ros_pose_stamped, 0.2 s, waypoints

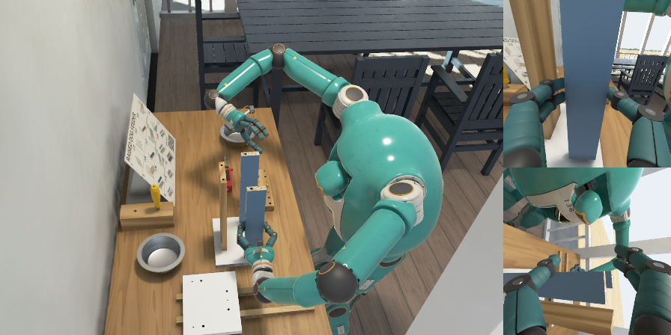R 363 -150 349, -61 74 -27, -2 33 94, 80, tips 0 -49 146, 12 48 147, -12 47 147. L 408 82 189, 0 -100 0, -100 0 1, 53, tips 0 34 145, 12 -36 146, -12 -36 146. Base. Camera 576 954 1283, -12 -72 -68, -99 13 4
right_pose: {position: {x: 0.3628, y: -0.1504, z: 0.3493}, orientation: {x: 0.195, y: -0.773, z: -0.546, w: 0.257}}
right_gripper: {position: 0.0795}
right_thumb: {thumb_x: 0.0000, thumb_y: -0.0489, thumb_z: 0.1458}
right_index: {index_x: 0.0115, index_y: 0.0479, index_z: 0.1469}
right_middle: {middle_x: -0.0115, middle_y: 0.0474, middle_z: 0.1468}
left_pose: {position: {x: 0.4081, y: 0.0823, z: 0.1887}, orientation: {x: 0.501, y: -0.500, z: 0.497, w: 0.502}}
left_gripper: {position: 0.0529}
left_thumb: {thumb_x: 0.0000, thumb_y: 0.0342, thumb_z: 0.1446}
left_index: {index_x: 0.0115, index_y: -0.0358, index_z: 0.1462}
left_middle: {middle_x: -0.0115, middle_y: -0.0358, middle_z: 0.1461}
base: {forward: 0.0000, left: 0.0000, turn_left: 0.000}

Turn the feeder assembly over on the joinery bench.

right_pose: {position: {x: 0.3619, y: -0.1553, z: 0.3296}, orientation: {x: 0.082, y: -0.768, z: -0.562, w: 0.296}}
right_gripper: {position: 0.0801}
right_thumb: {thumb_x: 0.0000, thumb_y: -0.0488, thumb_z: 0.1456}
right_index: {index_x: 0.0115, index_y: 0.0483, index_z: 0.1469}
right_middle: {middle_x: -0.0115, middle_y: 0.0478, middle_z: 0.1468}
left_pose: {position: {x: 0.4082, y: 0.0820, z: 0.1872}, orientation: {x: 0.502, y: -0.500, z: 0.496, w: 0.502}}
left_gripper: {position: 0.0379}
left_thumb: {thumb_x: 0.0000, thumb_y: -0.0057, thumb_z: 0.1277}
left_index: {index_x: 0.0115, index_y: -0.0020, index_z: 0.1354}
left_middle: {middle_x: -0.0115, middle_y: -0.0027, middle_z: 0.1362}
base: {forward: 0.0000, left: -0.0001, turn_left: 0.000}
